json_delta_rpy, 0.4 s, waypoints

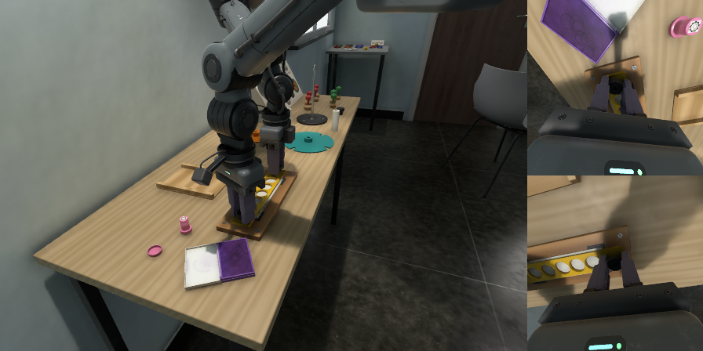R 357 -60 38, 0 0 -100, -76 -64 0, 24. L 512 78 38, -1 0 -100, 26 -97 0, 24. Base. Camera 677 531 408, -37 -78 -51, -89 45 -4

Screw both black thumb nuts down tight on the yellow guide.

{"right": {"position": {"x": -0.7, "y": 0.7, "z": -1.1}, "rotation": {"roll": 0.5, "pitch": 0.2, "yaw": -49.3}, "grip": 0.20}, "left": {"position": {"x": 2.0, "y": 0.8, "z": -1.0}, "rotation": {"roll": 0.2, "pitch": -0.5, "yaw": -49.1}, "grip": 0.20}, "base": {"forward": -0.1, "left": 0.1, "turn_left": 0.0}}
